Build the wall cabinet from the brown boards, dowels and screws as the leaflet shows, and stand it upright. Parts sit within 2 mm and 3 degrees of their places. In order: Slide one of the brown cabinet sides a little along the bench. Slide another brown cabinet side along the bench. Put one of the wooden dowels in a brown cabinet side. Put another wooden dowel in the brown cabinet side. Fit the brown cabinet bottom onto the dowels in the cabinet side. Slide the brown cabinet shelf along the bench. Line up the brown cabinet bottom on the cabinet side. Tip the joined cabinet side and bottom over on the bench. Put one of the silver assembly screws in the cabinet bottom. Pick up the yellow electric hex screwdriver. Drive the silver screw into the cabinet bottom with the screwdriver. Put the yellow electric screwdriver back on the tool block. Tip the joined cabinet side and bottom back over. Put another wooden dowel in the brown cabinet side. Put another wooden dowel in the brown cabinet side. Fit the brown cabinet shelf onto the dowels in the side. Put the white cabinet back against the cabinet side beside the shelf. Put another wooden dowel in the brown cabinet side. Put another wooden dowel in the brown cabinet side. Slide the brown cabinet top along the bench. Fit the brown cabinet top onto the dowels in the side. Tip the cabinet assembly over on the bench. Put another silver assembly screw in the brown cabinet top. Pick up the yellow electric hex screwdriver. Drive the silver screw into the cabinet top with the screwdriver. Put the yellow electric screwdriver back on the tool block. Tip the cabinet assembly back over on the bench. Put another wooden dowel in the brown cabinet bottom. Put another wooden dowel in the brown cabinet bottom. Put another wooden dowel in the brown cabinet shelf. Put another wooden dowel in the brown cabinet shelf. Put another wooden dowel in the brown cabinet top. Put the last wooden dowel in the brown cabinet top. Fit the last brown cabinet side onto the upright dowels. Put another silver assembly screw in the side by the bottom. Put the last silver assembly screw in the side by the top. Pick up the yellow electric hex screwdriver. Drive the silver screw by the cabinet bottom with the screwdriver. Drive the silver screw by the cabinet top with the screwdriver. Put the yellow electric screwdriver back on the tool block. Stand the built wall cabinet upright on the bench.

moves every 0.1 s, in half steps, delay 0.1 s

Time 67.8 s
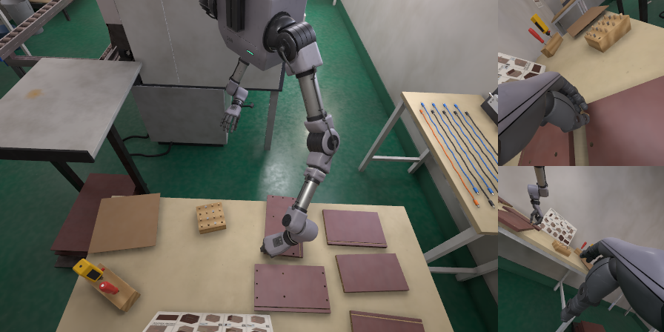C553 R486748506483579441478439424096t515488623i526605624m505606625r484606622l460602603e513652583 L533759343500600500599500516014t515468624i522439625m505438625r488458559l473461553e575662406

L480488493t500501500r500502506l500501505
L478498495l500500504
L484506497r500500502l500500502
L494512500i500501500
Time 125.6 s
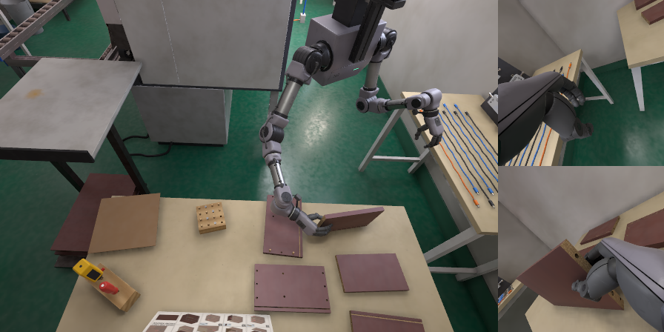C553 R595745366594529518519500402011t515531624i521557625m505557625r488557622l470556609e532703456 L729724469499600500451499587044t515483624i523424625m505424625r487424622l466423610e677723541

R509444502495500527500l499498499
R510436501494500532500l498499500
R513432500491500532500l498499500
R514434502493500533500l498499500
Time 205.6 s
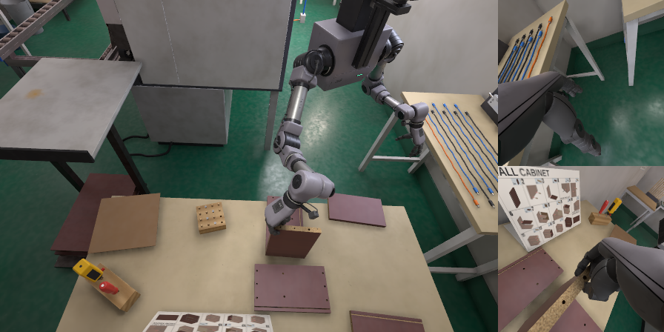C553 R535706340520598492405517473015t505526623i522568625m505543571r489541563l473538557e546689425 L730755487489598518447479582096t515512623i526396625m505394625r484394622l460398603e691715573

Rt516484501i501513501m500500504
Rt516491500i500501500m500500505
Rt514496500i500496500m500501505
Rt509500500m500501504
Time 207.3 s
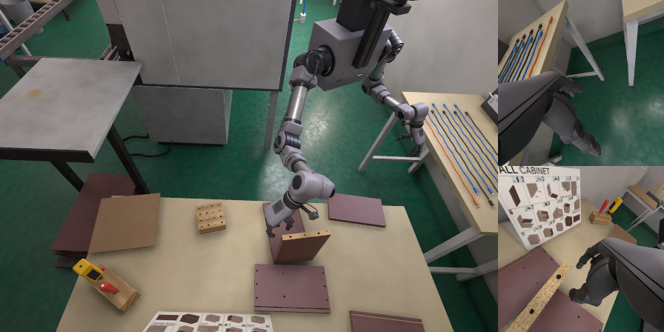C553 R535706340520598493405518473026t515518624i523574625m505544574r489540566l473538559e547689425 L730755487489598518447479582096t515512623i526396625m505394625r484394622l460398603e691715573

R500502500
R502504501
hold
R500502500
hold
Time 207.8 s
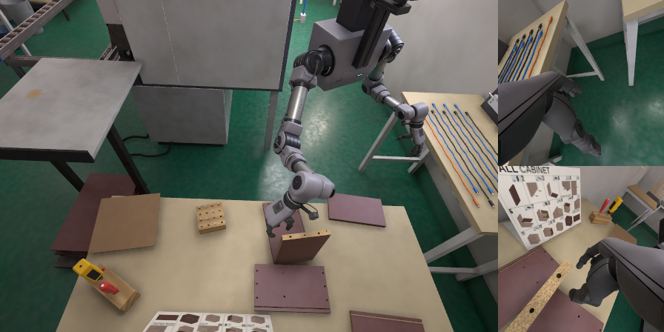C553 R535707340520598493405518473026t515518624i523574625m505544574r489540566l473538559e547689425 L730755487489598518447479582096t515512623i526396625m505394625r484394622l460398603e691715573

hold
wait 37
R500470500
R500442500
R498428499
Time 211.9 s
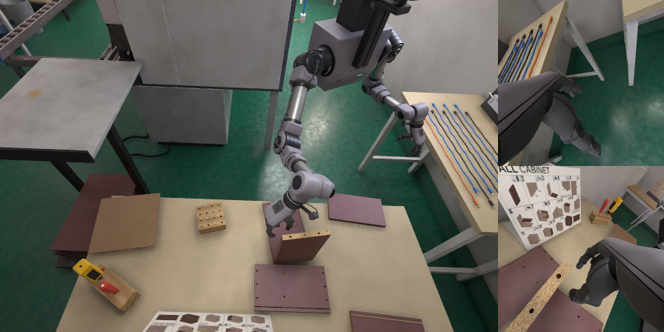C553 R535703340520598493405518473026t515518624i523574625m505544574r489540566l473538559e547687423 L730755488489598518447479582096t515512623i526396625m505394625r484394622l460398603e691715573

R500436500
R502460501
hold
hold
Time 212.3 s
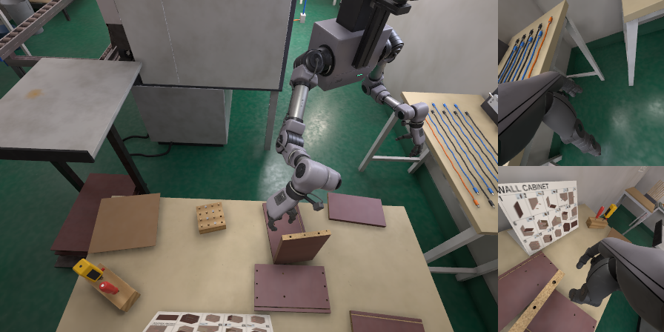C553 R535692340520598493405518473026t515518624i523574625m505544574r489540566l473538559e548683420 L730755487489598518447479582096t515512623i526396625m505394625r484394622l460398603e691715573

hold
hold
hold
Rt500496501i500506501m500500505r500500502
Rt500487502i501516502m500503523r500498515l501498507
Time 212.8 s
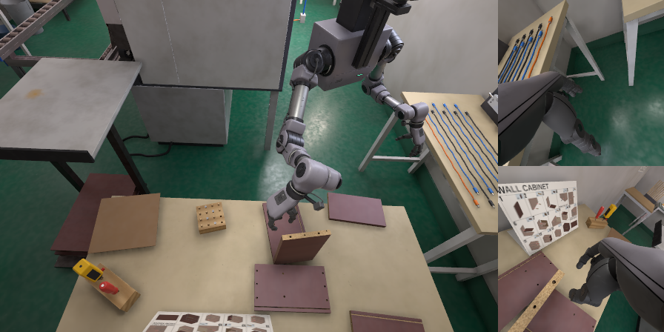C553 R535692340520598493405518473027t515517624i523576626m505543576r489540566l473538559e548683420 L730755487489598518447479582096t515512623i526396625m505394625r484394622l460398603e691715573

Rt500477501i502523501m500525543r500511540l500502529
Rt501476498i502521499m500557542r497550552l495528547
Rt501483497i501514497m500557524r495565537l488560536
Rm500532505r496551512l488560511
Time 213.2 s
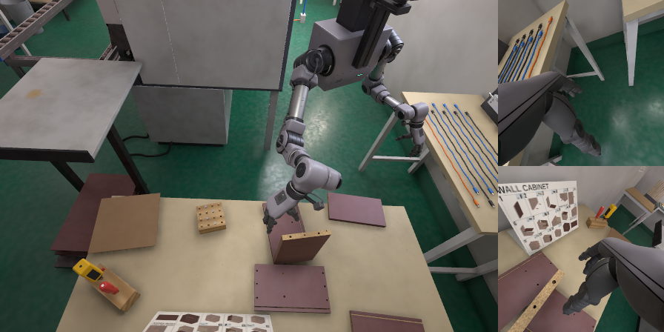C553 R535692340520598493405518473091t515491624i526602626m505593626r486582623l468566609e548683421 L730755487489598518447479582096t515512623i526396625m505394625r484394622l460398603e691715573

Rt500497499m500513499r498520499
Rm500505500r499508498
Rl499505497
hold
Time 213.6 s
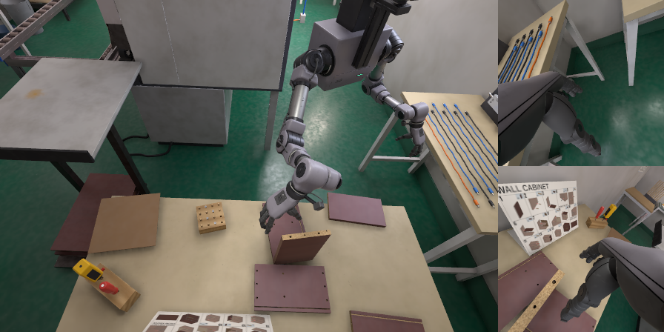C553 R535692340520598493405518473096t515488623i526605625m505606625r484606622l461598605e548683421 L730755487489598518447479582096t515512623i526396625m505394625r484394622l460398603e691715573

Rt500506502i500498501m500497500r500498500l501497502
R504500498499490502500t500510502i499495501m500494500r501493500l501494503
R511502496499480504500t500512501i499492501m500491500r501491500l502492503
R515504497499472504500t500511500i499490500m500490500r501490500l502491503
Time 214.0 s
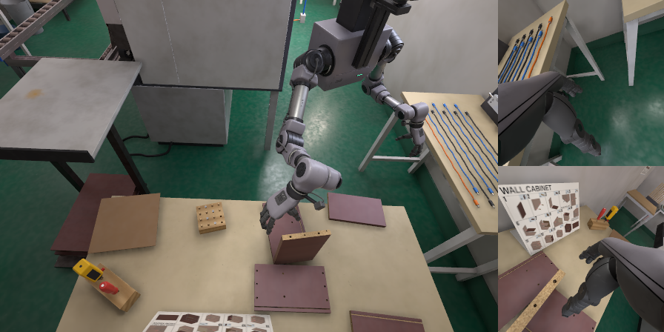C553 R536692340519598494407516466087t515498625i525599626m505600625r484600622l462592608e548684421 L730755487489598518447479582096t515512623i526396625m505394625r484394622l460398603e691715573

R518506494499468504500t500509499i499490499m500490500r501490500l502491502
R518504494499466504500t500509500i499490500m500489500r501489500l502491501
R519504495499466504500t500510500i499491500m500489500r501489500l502491500
R519504495499466504500t499510500i499490500m500489500r501489500l502492499
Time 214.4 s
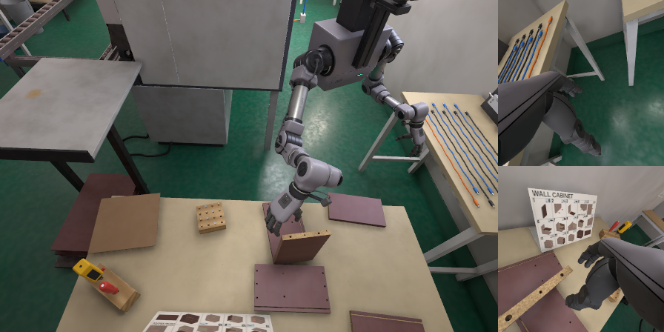C553 R540693339517599498418513445061t516510625i524586626m505586625r486586622l465580610e547686423 L730755487489598518447479582096t515512623i526396625m505394625r484394622l460398603e691715573

R518506494499466504500t499510500i499489500m500489500r501490500l501497500
R518506494499466504500t500505500i500497500m500498500r500495500l500501500
R518504494497466503500t502526494i499487498m500493498r500496500l500499500
R518504494497466503500t500499500i500498500m500497500
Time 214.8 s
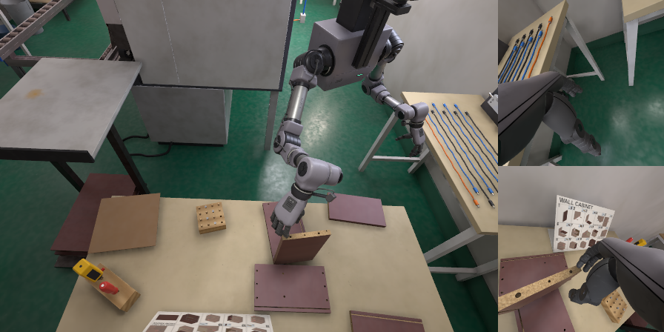C553 R544694337514599501434510426037t515524624i523575625m505577625r487577622l466577609e546688425 L730755487489598518447479582096t515512623i526396625m505394625r484394622l460398603e691715573

R519504495498466506500t500503500i500497500m500498500
R518504497499466504500t499489502i500503501m500500501r500499500
R519504495499466504500
R518504494499466504500
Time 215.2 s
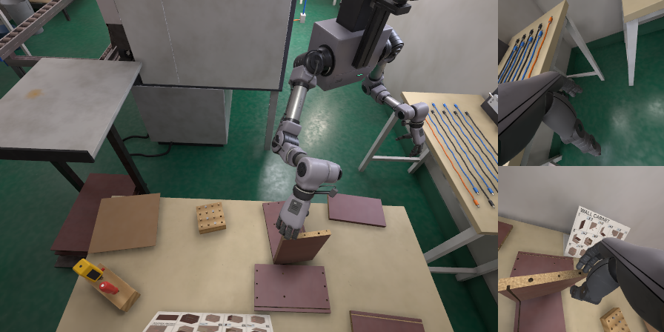C553 R548695337509600503455507411038t515521624i523574626m505575625r487575622l466575609e544689426 L730755487489598518447479582096t515512623i526396625m505394625r484394622l460398603e691715573

R518506494497466503500
R518506494497466503500
R518506497499468504500
R519504495499466504500
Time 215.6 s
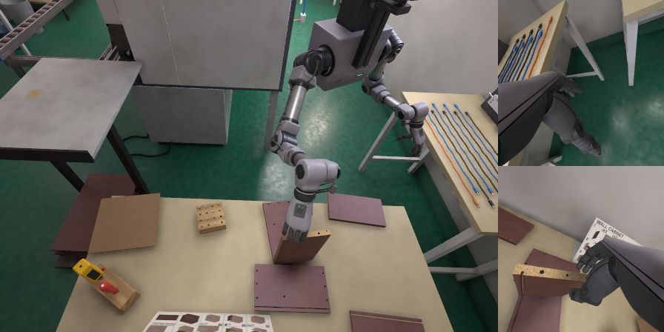C553 R552696335505600504479505402040t515519624i523574626m505575625r487575622l466575609e543689427 L730755487489598518447479582096t515512623i526396625m505394625r484394622l460398603e691715573

R519504495499466504500
R519504495497466503500
R518504497497468503500
R514504496497474503500
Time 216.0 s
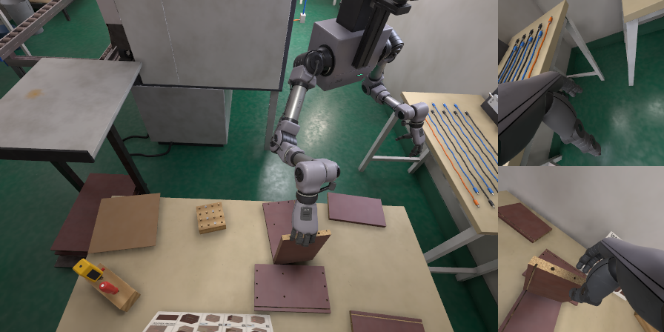C553 R556697335501600503504503400040t515519624i523574626m505575625r487575622l466575609e543689427 L730755487489598518447479582096t515512623i526396625m505394625r484394622l460398603e691715573

R511502496500480503500
hold
R503500500500496500500
hold
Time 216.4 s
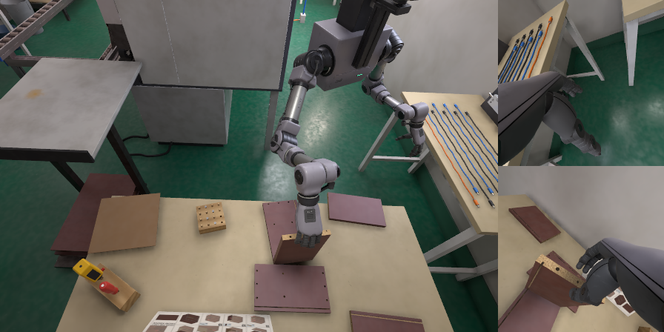C553 R557697334499600503513503401040t515519624i523574626m505575625r487575622l466575609e543689426 L730755487489598518447479582096t515512623i526396625m505394625r484394622l460398603e691715573

hold
hold
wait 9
R500520500497500500500
R499540502
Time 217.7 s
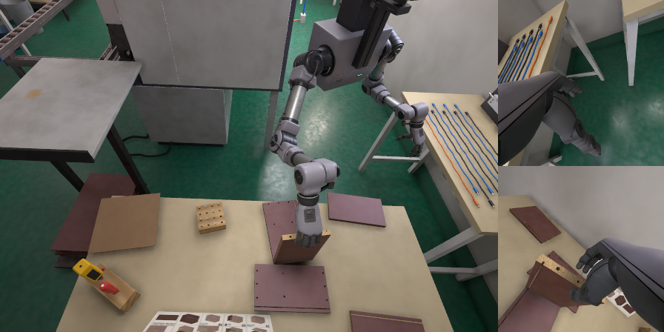C553 R557698334499600503513503401040t515519624i523574626m505575625r487575622l466575609e543689427 L730755487489598518447479582096t515512623i526396625m505394625r484394622l460398603e691715573

R499550504498500499500
R499546502498500499500
R500546500496500499500
R500542500
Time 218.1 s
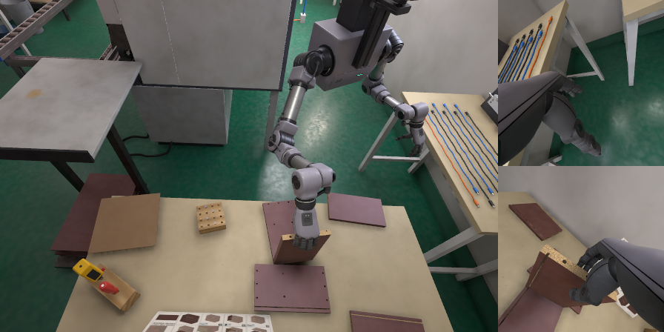C553 R557708334500600501513501401040t515519624i523574626m505575625r487575622l466575609e541694431 L730755487489598518447479582096t515512623i526396625m505394625r484394622l460398603e691715573

R500528503
R500510500
hold
Rt500502500i500497500m500498500r500498500l500498500
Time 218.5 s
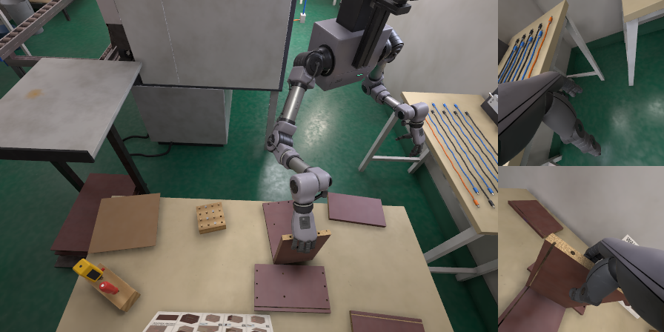C553 R557713334500600500513500401040t515519624i523574626m505575625r487575622l466575609e541695433 L730755487489598518447479582096t515512623i526396625m505394625r484394622l460398603e691715573

Rt500506500i499494500m500495500r500495500l501495500
Ri499494500m500495500l501495500
Rt500505500i499494500m500495500r500495500l501495500
Rt500504500i499494500m500495500r500495500l501495500
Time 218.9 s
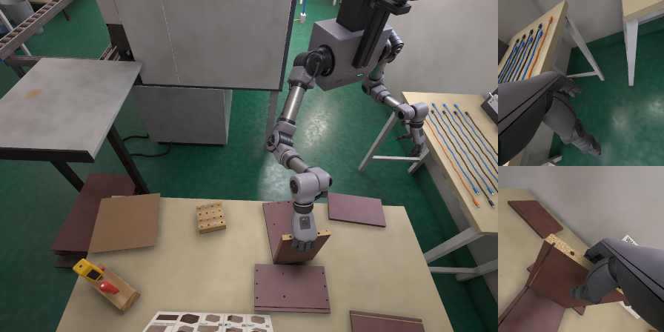C553 R557713334500600500513500401029t515525624i522568626m505570625r487570622l467570609e541695433 L730755487489598518447479582096t515512623i526396625m505394625r484394622l460398603e691715573

Rt500504500i499494500m500495500r500495500l501495500
Rt500504500i499493500m500495500r500495500l501495500
Rt500505500i499493500m500495500r500495500l501495500
Rt500504500i500499499m500495500r500495500l501495500
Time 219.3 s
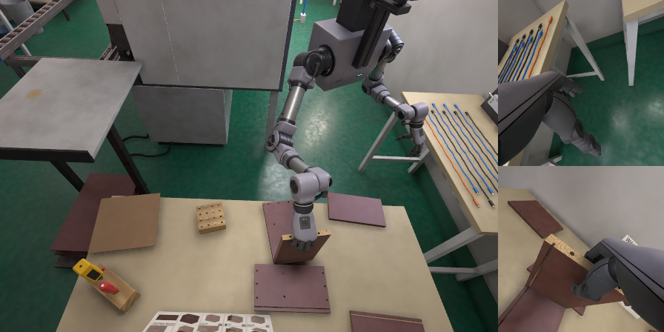C553 R557712334500600500513500401018t515529624i522562626m505563625r488564622l468564609e541695433 L730755487489598518447479582096t515512623i526396625m505394625r484394622l460398603e691715573

Rt500505500m500495500r500495500l501495500
Rt501511497i499489497m500497499r501494500l501494500
Rt504533485i498477492m500491495r500495498l500498499
Rt508550468i497468485m500485492r501491496l500495499
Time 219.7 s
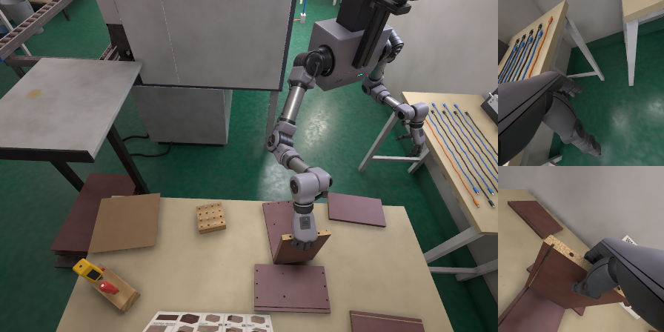C553 R557712334500600500513500401013t515531625i522559626m505560626r488560623l469559610e541695432 L730755487489598518447479582096t515512623i526396625m505394625r484394622l460398603e691715573

Rt510554461i497466481m500484492r501490496l500495499
Rt510554460i497464480m500483491r501491496l500496499
Rt510553461l500495499
Rt511553461l500495499
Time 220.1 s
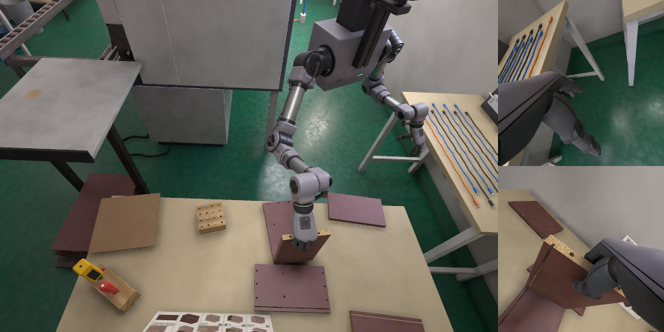C553 R557712334500600500514500401011t514533624i521559626m505560625r488560622l469560610e541695433 L730755487489598518447479582096t515512623i526396625m505394625r484394622l460398603e691715573

Rl500495499
Rl500495499
Rl500495499
Rl500495499
Rl499495499
Rl499495499
Rl499495499
Rm500483492l499495499
Rl499495499
R497502503500504500500l499495499
R487500510500510500500l499495499
R476500516500518500500m500483491l499495499
R468498520500522503500l499494498
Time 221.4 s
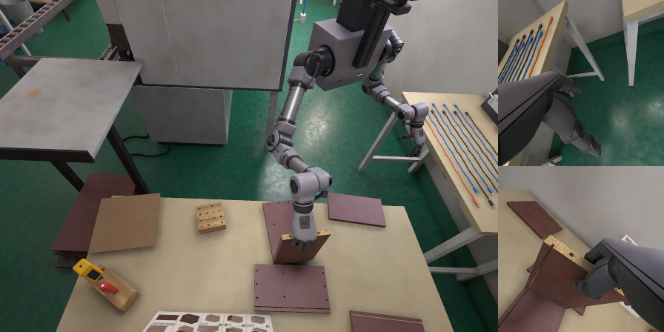C553 R556712335501600500510500400011t514533624i521559626m505560625r488560622l469560610e538695434 L730755487489598518447479582096t515512623i526396625m505394625r484394622l460398603e691715573

R466498521502524501500t512553461l499494498
R470496520500522500500l499494498
R475496518500520500500l499495499
R485496511499514502500i497465481l498496499
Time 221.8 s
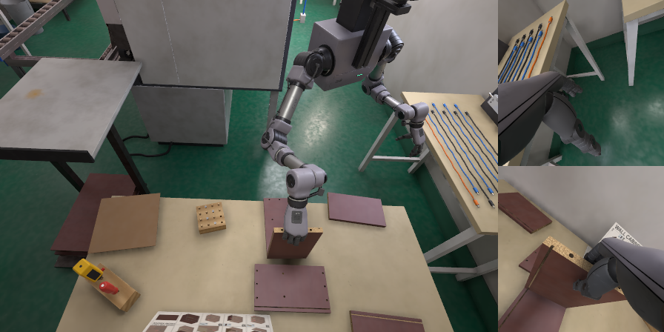C553 R549712339500600500495500400011t514533624i521558626m505560625r488561622l469561609e532696438 L730755487489598518447479582096t515512623i526396625m505394625r484394622l460398603e691715573

R495496503l498496499
Rl498495499
Rl498496499
Rl498496499
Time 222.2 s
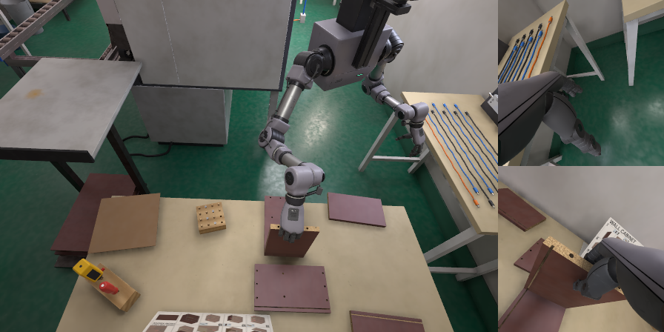C553 R548712340500600499491499400011t513533624i521558626m505560625r488561622l469562609e532696438 L730755487489598518447479582096t515512623i526396625m505394625r484394622l460398603e691715573

Rl498496499
Rl498496499
Rl498496499
R500498500l498497499
R500500500t508540480i498476489m500489495r500494498l499498500
Rt502510497i500494498m500497499r500498500l500499500
Rt500499500i500501500m500501500r500501500l500501500
hold
R499502502i500501500m500501500r500501499l500501500
